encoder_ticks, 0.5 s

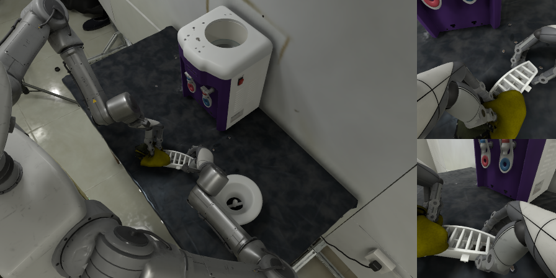R joints 33 48 -77 115 14 -31 86, 481 -27 29, -21 53 -82, 93 36 0, 41, tips 14 21 134, 25 80 135, 6 77 135, -12 73 131. L joints 77 52 -122 130 23 -45 139, 431 87 59, -38 -37 -85, -90 -6 43, 7, tips 15 -31 136, 26 -53 135, 9 -55 138, -11 -44 128. Torso joints 756. Base. Camera 100 -424 1088, 41 32 -85, 64 -77 1
2423,2590,1171,3356,2210,1696,3029,41,14,21,134,25,80,135,6,77,135,-12,73,131,2924,2638,660,3526,2311,1533,3635,7,15,-31,136,26,-53,135,9,-55,138,-11,-44,128,756,0,0,2048

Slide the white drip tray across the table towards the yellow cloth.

2423,2590,1172,3356,2210,1696,3030,26,16,40,130,24,69,133,6,72,134,-11,71,130,2940,2553,698,3447,2383,1540,3629,0,21,-74,117,19,-32,125,5,-41,130,-11,-47,130,755,0,0,2048
